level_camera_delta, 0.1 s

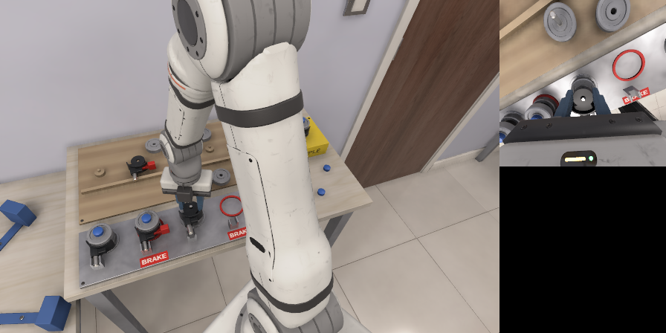R -108 652 418, 0 100 0, 100 0 -4, 36. Base. Camera 1594, 5 76 65, 100 -6 0

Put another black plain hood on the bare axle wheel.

R500515500500500500489 B500500500
